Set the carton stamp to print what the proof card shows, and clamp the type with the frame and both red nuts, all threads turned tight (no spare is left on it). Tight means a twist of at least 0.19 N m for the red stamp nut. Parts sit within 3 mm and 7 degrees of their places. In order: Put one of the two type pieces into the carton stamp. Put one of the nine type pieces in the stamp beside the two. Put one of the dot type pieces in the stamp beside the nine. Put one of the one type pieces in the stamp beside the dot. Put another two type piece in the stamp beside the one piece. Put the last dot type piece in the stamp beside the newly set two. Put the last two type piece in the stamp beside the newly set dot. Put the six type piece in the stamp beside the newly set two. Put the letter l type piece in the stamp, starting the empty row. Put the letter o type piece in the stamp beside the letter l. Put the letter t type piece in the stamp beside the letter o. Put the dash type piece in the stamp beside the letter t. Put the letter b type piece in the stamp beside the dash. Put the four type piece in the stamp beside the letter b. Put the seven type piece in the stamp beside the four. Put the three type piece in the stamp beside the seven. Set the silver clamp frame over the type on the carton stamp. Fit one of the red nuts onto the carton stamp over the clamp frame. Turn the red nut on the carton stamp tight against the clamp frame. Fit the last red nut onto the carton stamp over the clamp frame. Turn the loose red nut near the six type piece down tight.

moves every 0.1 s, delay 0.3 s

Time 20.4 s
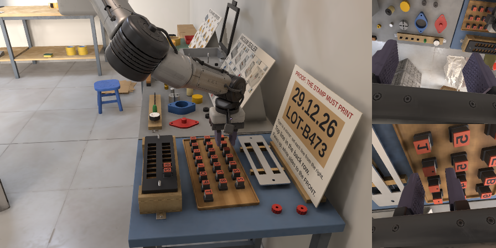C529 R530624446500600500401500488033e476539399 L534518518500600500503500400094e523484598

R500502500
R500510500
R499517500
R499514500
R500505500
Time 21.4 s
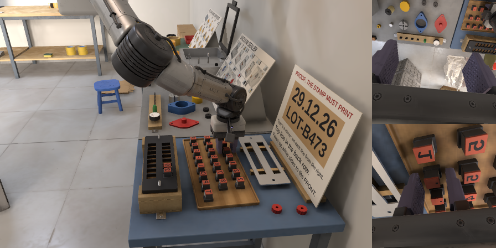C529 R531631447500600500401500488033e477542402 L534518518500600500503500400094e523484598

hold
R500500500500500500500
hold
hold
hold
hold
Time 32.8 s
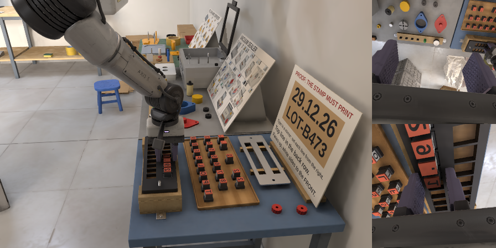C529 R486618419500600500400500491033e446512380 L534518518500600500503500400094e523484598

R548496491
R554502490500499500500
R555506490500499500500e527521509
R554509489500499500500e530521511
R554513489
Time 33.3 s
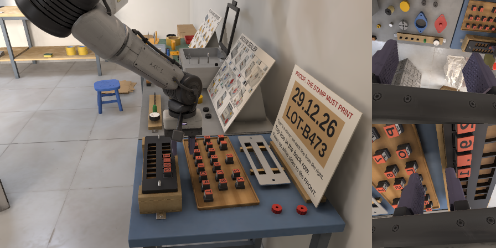C529 R500611416500600500400500490033e448511380 L534518518500600500503500400094e523484598

R552518489500499500500
R544523492
R533527494499499499500
R520522496499499499500
R508512498
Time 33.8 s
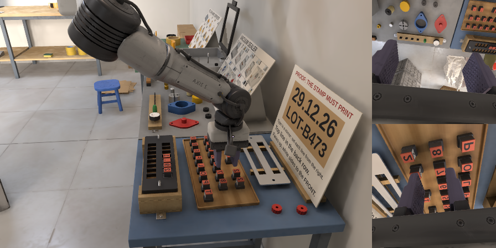C529 R528618411499600501401500489033e463524387 L534518518500600500503500400094e523484598

hold
hold
hold
R500510500
R500518500
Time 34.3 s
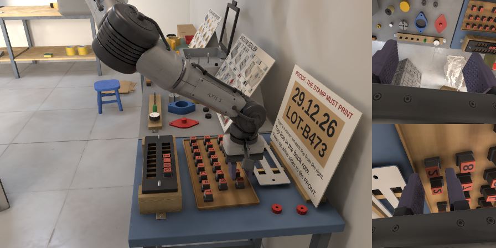C529 R536625409500600500401500488033e471532393 L534518518500600500503500400094e523484598

R499515501
hold
R500500499
hold
R500500500500499500467
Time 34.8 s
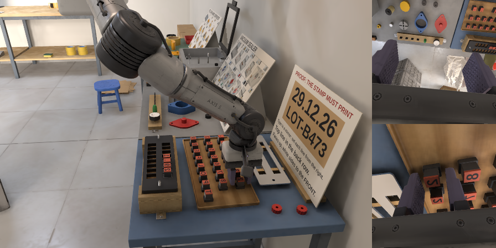C529 R536631410500600500401500488033e472535395 L534518518500600500503500400094e523484598

hold
R500500500
hold
hold
hold
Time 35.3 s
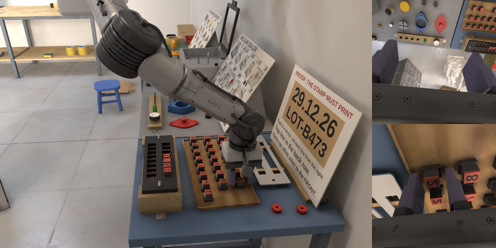C529 R536631409500600500401500487033e472535395 L534518518500600500503500400094e523484598

hold
hold
R500497500
R500482500
R498467501
R483462504500501500500
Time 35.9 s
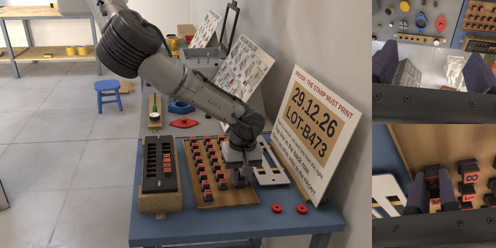C529 R536631409500600500401500487017e472535395 L534518518500600500503500400094e523484598

R466466510
R453474514500501501500e471470480
R448481516e471471483
R447487517501501501500
R445491517501502501500
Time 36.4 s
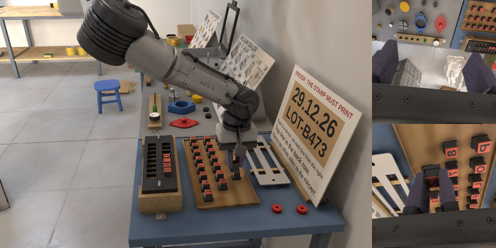C529 R529616412501600500401501488017e464525387 L534518518500600500503500400094e523484598

R443494518
R445497517500501500500
R454501515500501500500
R465505511
R480512506
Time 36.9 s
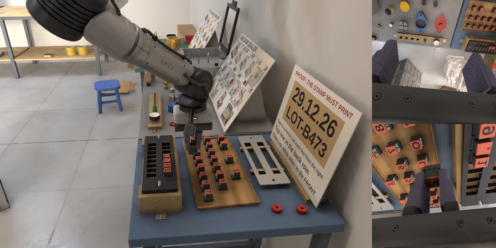C529 R501609420500600500400500490017e450512381 L534518518500600500503500400094e523484598

R493517501
R500513499
hold
hold
hold
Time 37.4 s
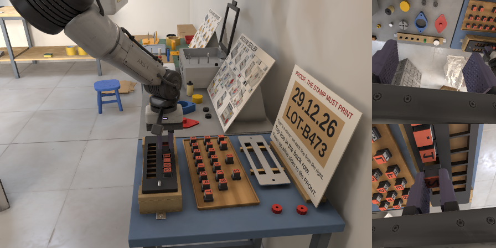C529 R485613425500600500400500491017e446511380 L533518518500600500503500400094e523484598

R501502500
R501504500
R500508500
R500511500
R500509500
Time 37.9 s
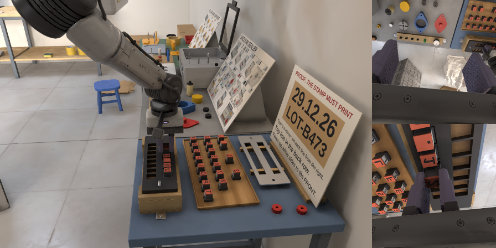C529 R486615425500600500400500491017e446512380 L534518518500600500503500400094e523484598

hold
hold
R500500500500500500516
hold
hold
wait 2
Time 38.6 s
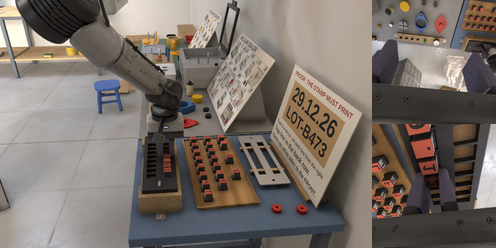C529 R486618425500600500400500491017e447514381 L534518518500600500503500400094e523484598

hold
R500498500
R500488500
R503479502
R516482510
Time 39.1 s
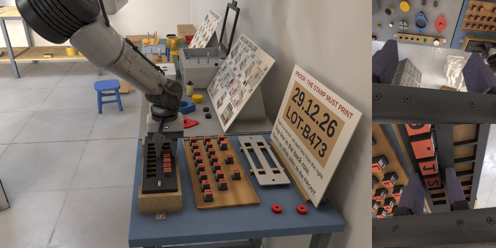C529 R486618425500600500400500491033e447514381 L534518518500600500503500400094e523484598

R530491521
R538498529
R540502530500499500500e531527513
R540505528
R541507528500499500500
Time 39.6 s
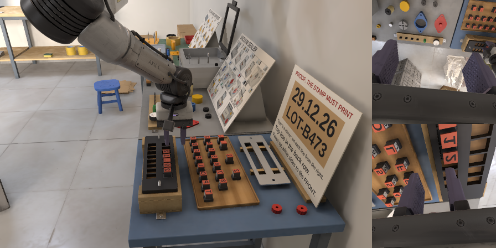C529 R494611430500600500400500491033e449514381 L534518518500600500503500400094e523484598

R540509529500499500500
R538511529
R537516527500499500500
R535520525
R528522520500499499500
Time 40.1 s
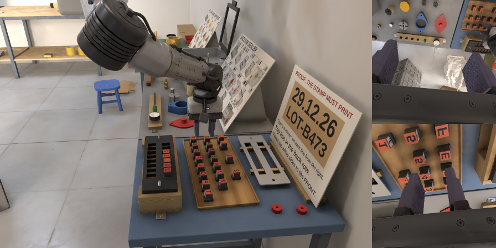C529 R515615446500600500401500489033e466529390 L534518518500600500503500400094e523484598

R519522514500499499500e517515519
R509514506
R503505502
hold
hold
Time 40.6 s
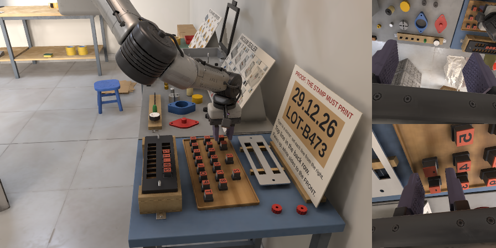C529 R529625456500600500401500488033e479541402 L534518518500600500503500400094e523484598

R500509500
R500517500
R499514501
R500505501
hold
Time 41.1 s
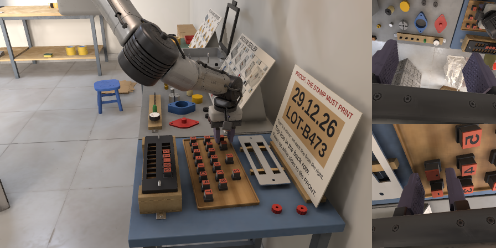C529 R530628456500600500401500488033e480542404 L534518518500600500503500400094e523484598

hold
R500500500500500500467
hold
hold
hold
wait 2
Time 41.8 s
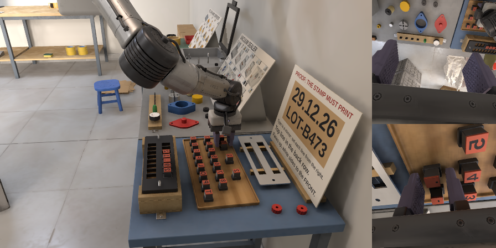C529 R530630457500600500401500487033e480544405 L534518518500600500503500400094e523484598

hold
hold
R500497500
R500482500
R497467498
R485462490
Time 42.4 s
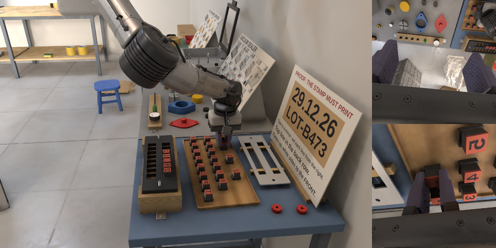C529 R530630457500600500401500487017e480544405 L534518518500600500503500400094e523484598

R470466482
R458474476500501501500e471470470
R454481473
R453486472500501500500
R451490472500501500500
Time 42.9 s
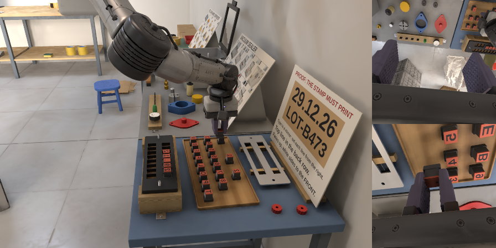C529 R524616453501600500401501488017e474536397 L534518518500600500503500400094e523484598

R449494471500502501500
R452497472
R459501476500501500500
R468505482500501500500
R482512489
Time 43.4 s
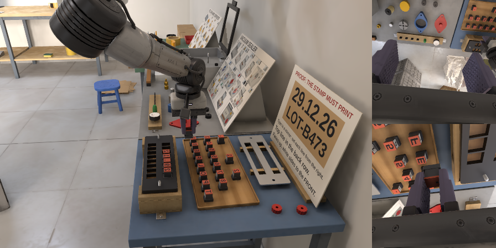C529 R499609438500600500401500490017e455520383 L533518518500600500503500400094e523484598

R495516496
R501513499
hold
hold
hold
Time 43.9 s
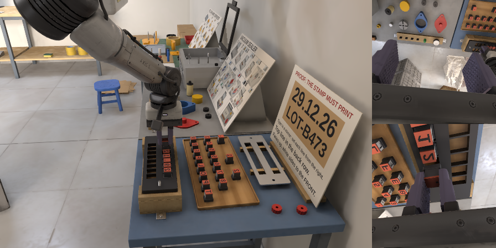C529 R485613430500600500400500491017e447513380 L534518518500600500503500400094e523484598

R501501500
R501504500
R500509500
R500512500
R500509500
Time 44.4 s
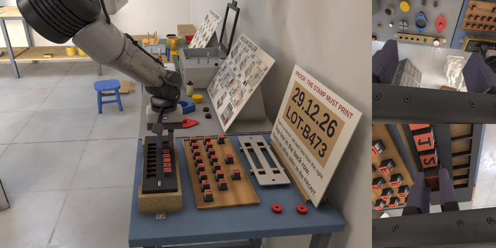C529 R485614430500600500400500491017e448514381 L534518518500600500503500400094e523484598

hold
hold
R500500500500500500516
hold
hold
hold
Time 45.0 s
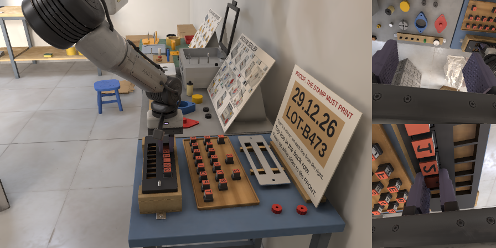C529 R485618430500600500400500491017e449517381 L534518518500600500503500400094e523484598

hold
hold
R500498500
R500488500
R503479499
R521482495
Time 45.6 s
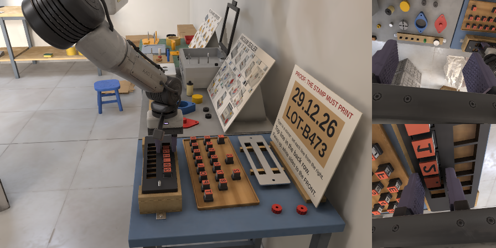C529 R485618430500600500400500491033e449517381 L534518518500600500503500400094e523484598

R541491491500499500500
R553499489
R555503488500499500500e524514508
R554508488
R554511487500499500500
